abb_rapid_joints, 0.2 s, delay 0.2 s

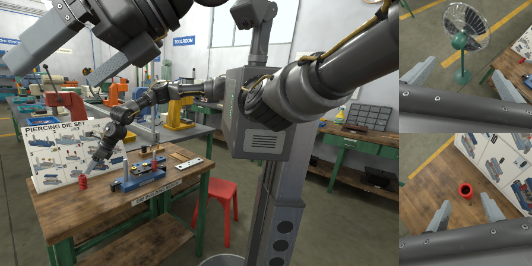R joints 85 10 -115 68 -38 -18 -50, 720 -70 103, 55 17 -82, 30 -95 0, 58. L joints 28 116 14 141 -66 4 -38, 408 449 530, 80 4 -60, -6 -99 -15, 110. Torso joints 797. Base. Camera 237 702 536, -1 -96 -29, -100 -1 6
T_ROB_R: MoveAbsJ [85.4,9.5,-114.7,67.7,-38.3,-18.3,-50.3], vmax, fine, tool0;
T_ROB_R: g_MoveTo 57.9;
T_ROB_L: MoveAbsJ [27.9,116.0,14.0,140.7,-65.6,3.6,-38.5], vmax, fine, tool0;
T_ROB_L: g_MoveTo 110.0;
Set_torso [797.4];
Set_base [0.0,0.0,0.0];

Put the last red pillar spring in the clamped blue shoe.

T_ROB_R: MoveAbsJ [82.1,6.0,-115.8,57.8,-35.3,-14.4,-54.1], vmax, fine, tool0;
T_ROB_L: MoveAbsJ [27.8,116.3,14.2,140.4,-65.5,4.0,-38.6], vmax, fine, tool0;
Set_torso [795.7];
